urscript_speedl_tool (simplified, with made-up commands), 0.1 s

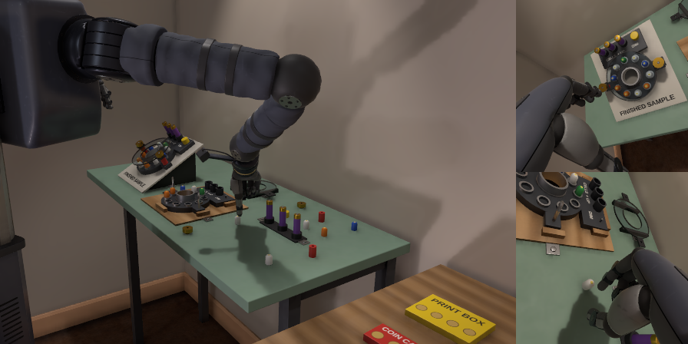R -44 465 1211, 0 100 0, -1 0 100, 15, tips 15 26 124, 15 68 125, 6 43 74, -10 40 66, -21 39 60. L -518 253 1527, 0 100 0, -66 1 -75, 96, tips 15 12 123, 21 -106 124, 4 -106 125, -13 -107 122, -28 -104 102. Base. Camera 526, 0 29 96, 100 -1 0

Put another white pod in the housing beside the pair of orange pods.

right: speedl(in_tool([0.023, 0.094, 0.013, 0.00, 0.02, 0.40]), a=5)
right: rq_move(215)
right: set_thumb([0.000, 0.000, 0.000])
right: set_index([0.000, 0.000, 0.000])
right: set_middle([0.000, 0.000, 0.000])
right: set_ring([0.000, 0.000, 0.000])
right: set_little([0.000, 0.000, 0.000])
left: speedl(in_tool([0.000, 0.000, 0.000, 0.00, 0.00, 0.00]), a=5)
left: rq_move(0)
left: set_thumb([0.000, 0.000, 0.000])
left: set_index([0.000, 0.000, 0.000])
left: set_middle([0.000, 0.000, 0.000])
left: set_ring([0.000, 0.000, 0.000])
left: set_little([0.000, 0.000, 0.000])
set_base([0.000, 0.000, 0.00])
